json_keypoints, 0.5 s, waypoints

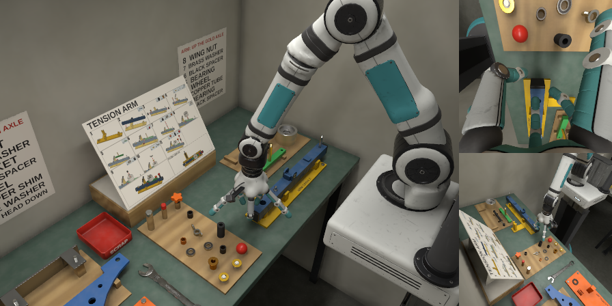R 436 110 107, 0 -2 -100, 60 -80 2, 53, tips 0 -34 147, 113 -36 129, 20 28 146, -20 28 147, -113 -36 129. Base. Camera -17 802 953, 49 -62 -61, -78 -63 2
{"arm": {"points": [436.0, 113.4, 227.0, 414.7, 139.6, 106.3, 457.8, 81.4, 107.8], "thumb": [0.0, -34.3, 146.8], "index": [112.8, -36.3, 129.3], "middle": [20.2, 27.6, 146.5], "ring": [-20.2, 27.6, 146.6], "little": [-113.0, -36.3, 129.0]}, "base": [0.0, 0.0, 0.000]}

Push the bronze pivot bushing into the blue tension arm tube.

{"arm": {"points": [433.7, 289.8, 188.0, 412.3, 318.3, 67.8, 455.5, 259.9, 68.2], "thumb": [0.0, -34.5, 146.9], "index": [112.7, -36.2, 129.4], "middle": [20.0, 27.7, 147.0], "ring": [-20.2, 28.3, 147.1], "little": [-113.1, -36.3, 128.9]}}
